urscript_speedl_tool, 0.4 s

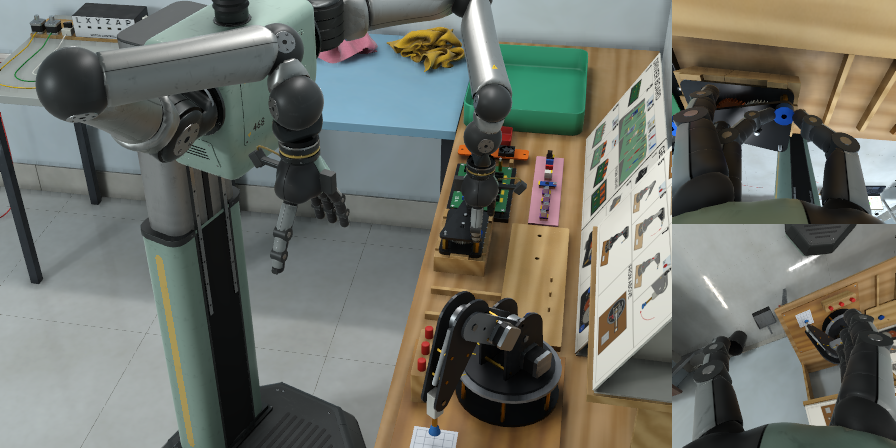R -81 896 1242, 0 100 -1, 54 0 84, 126, tips 0 -75 145, 23 74 147, 0 74 147, -23 74 147. L 254 1258 1751, -1 100 1, -21 1 -98, 18, tips 0 19 144, 23 -78 145, 0 -17 146, -23 -78 145. Camera 1353, -2 57 82, 100 4 0

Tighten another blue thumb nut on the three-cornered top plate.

speedl(in_tool([0.000, 0.000, 0.000, 0.00, 0.00, 0.00]), a=5) # right
rq_move(0) # right
set_thumb([0.000, 0.000, 0.000]) # right
set_index([0.000, 0.000, 0.000]) # right
set_middle([0.000, 0.000, 0.000]) # right
set_ring([0.000, 0.000, 0.000]) # right
speedl(in_tool([0.000, -0.001, 0.000, 0.00, 0.01, 0.15]), a=5) # left
rq_move(249) # left
set_thumb([0.000, 0.000, 0.000]) # left
set_index([0.000, 0.000, 0.000]) # left
set_middle([0.000, 0.000, 0.000]) # left
set_ring([0.000, 0.000, 0.000]) # left
